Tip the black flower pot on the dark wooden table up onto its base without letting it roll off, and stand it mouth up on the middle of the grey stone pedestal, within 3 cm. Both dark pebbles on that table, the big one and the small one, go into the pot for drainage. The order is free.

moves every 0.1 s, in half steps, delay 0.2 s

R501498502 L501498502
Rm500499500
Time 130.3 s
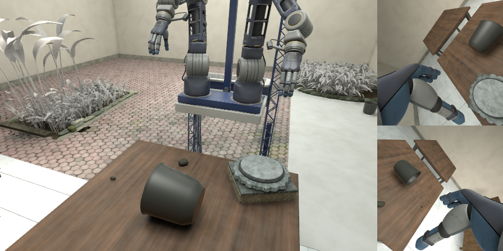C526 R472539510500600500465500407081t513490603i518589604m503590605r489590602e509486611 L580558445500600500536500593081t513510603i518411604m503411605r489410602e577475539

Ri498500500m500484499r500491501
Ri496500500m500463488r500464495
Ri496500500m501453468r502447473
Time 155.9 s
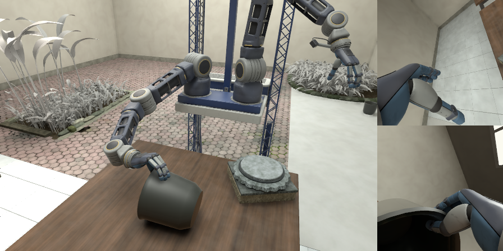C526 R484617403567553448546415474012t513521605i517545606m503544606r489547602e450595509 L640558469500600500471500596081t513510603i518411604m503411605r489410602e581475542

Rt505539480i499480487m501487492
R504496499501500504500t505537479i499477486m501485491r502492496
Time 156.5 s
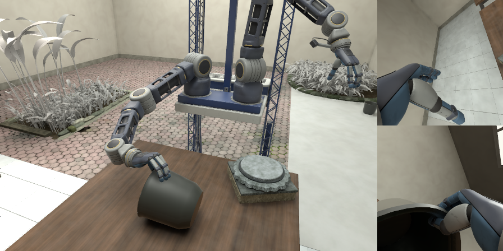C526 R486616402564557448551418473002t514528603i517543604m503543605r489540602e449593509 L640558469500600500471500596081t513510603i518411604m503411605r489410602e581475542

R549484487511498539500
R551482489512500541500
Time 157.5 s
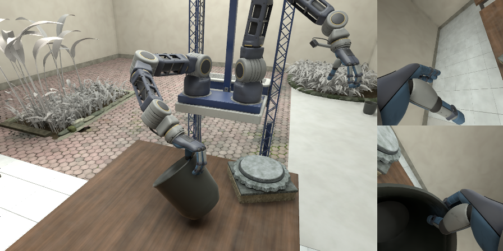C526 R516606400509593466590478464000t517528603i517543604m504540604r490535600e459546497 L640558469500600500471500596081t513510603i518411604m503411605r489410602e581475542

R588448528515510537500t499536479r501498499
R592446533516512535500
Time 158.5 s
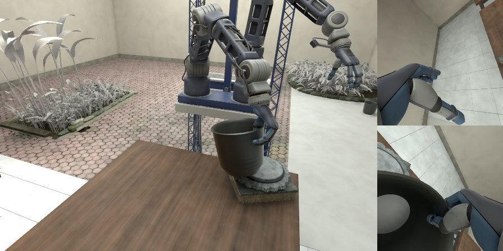C526 R562593418460592493577529443001t518529603i517545605m504540605r490534599e524508499 L640558469500600500471500596081t513510603i518411604m503411605r489410602e581475542

R595510540513520512500
R580508535511516513500
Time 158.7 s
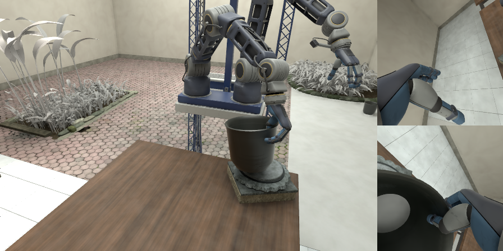C526 R572594422456590500571534438001t518529603i517545605m504540605r490534599e534510500 L640558469500600500471500596081t513510603i518411604m503411605r489410602e581475542

R558504527511512511500
R532500516509508507500
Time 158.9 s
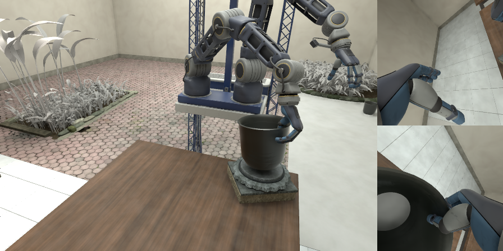C526 R583596426452588506564540434000t518529603i517545605m504539604r491534599e542514501 L640558469500600500471500596081t513510603i518411604m503411605r489410602e581475542

R514496509508502505500t493534480i498473484m500492495
hold
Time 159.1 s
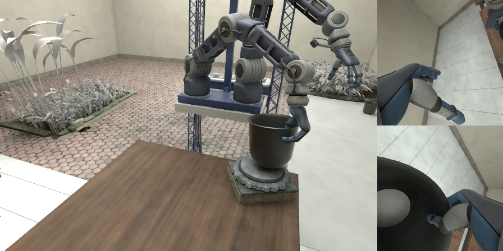C526 R585596428451587509562542433000t520530603i517546605m504537603r491534599e546516501 L640558469500600500471500596081t513510603i518411604m503411605r489410602e581475542

Rt490533480i498474485m500495497
hold
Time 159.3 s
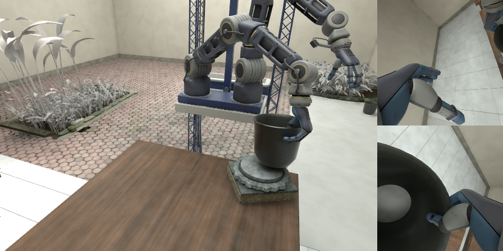C526 R585596428450586509562543434000t521531603i517547606m504536603r491534599e546516501 L640558469500600500471500596081t513510603i518411604m503411605r489410602e581475542

R499494503506500500500i498472483m500496497
R496494501
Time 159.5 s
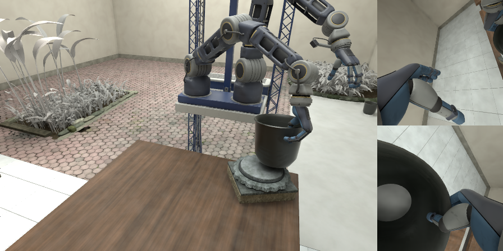C526 R585596428450586509562543434000t521531603i517547606m504537603r491534599e546516501 L640558469500600500471500596081t513510603i518411604m503411605r489410602e581475542

R485492499508500499500i498473484
R471492496511500500500
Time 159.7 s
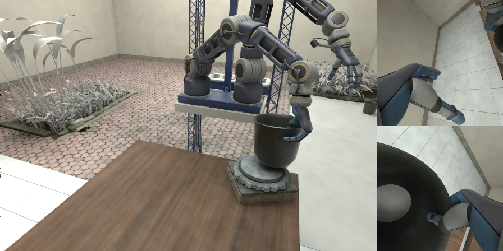C526 R585596428451586510562543434000t521531603i517547606m504537603r491534599e546517500 L640558469500600500471500596081t513510603i518411604m503411605r489410602e581475542

R453494490513500499500
R446498487515500501500
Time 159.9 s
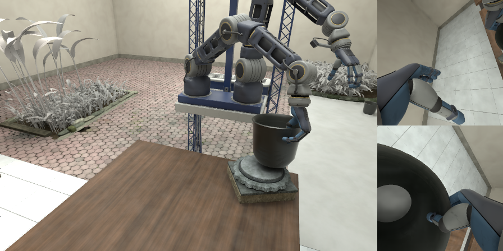C526 R581596427451586512562545435000t521532603i517547606m504537602r491534599e544516500 L640558469500600500471500596081t513510603i518411604m503411605r489410602e581475542

R456508487517500500500
R477518492515500501500
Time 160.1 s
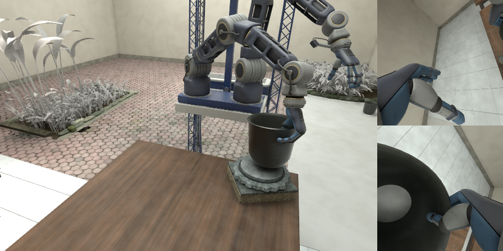C526 R575597425451586516562547437000t520531603i517547606m504537602r491534599e540517498 L640558469500600500471500596081t513510603i518411604m503411605r489410602e581475542

R493522494513500499500i497470481m500496498
R499520496511500500500i498471482
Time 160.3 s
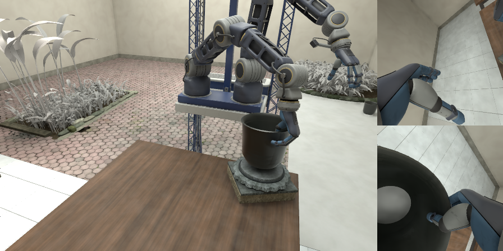C526 R573600424451585519562549439000t520531603i517547606m504537603r491534599e539519495 L640558469500600500471500596081t513510603i518411604m503411605r489410602e581475542

R499518496509500501500i498473484m501495498
R499516498509500501500
